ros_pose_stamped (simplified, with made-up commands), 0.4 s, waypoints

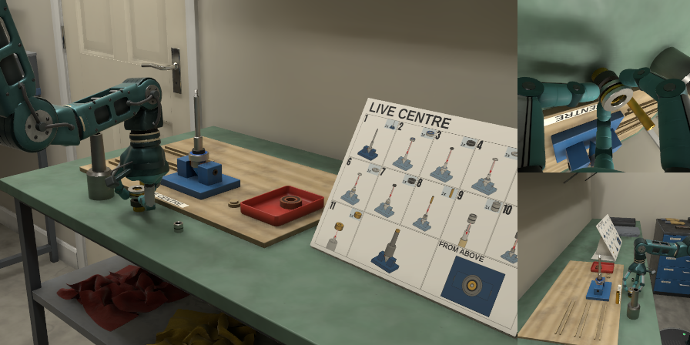R 459 49 36, 25 46 -85, 41 74 53, 32, tips 0 -14 136, 26 15 153, -25 15 153. Camera -484 -966 552, 76 56 -32, 59 -80 -1
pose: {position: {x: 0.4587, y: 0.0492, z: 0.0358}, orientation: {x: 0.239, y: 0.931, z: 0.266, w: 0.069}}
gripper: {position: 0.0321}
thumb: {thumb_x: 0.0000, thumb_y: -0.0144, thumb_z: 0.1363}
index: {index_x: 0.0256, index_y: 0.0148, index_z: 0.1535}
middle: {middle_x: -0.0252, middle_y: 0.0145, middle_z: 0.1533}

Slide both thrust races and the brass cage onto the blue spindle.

pose: {position: {x: 0.5151, y: 0.0039, z: 0.1479}, orientation: {x: 0.019, y: 0.963, z: 0.268, w: 0.007}}
gripper: {position: 0.0172}
index: {index_x: 0.0172, index_y: 0.0099, index_z: 0.1508}
middle: {middle_x: -0.0159, middle_y: 0.0090, middle_z: 0.1496}
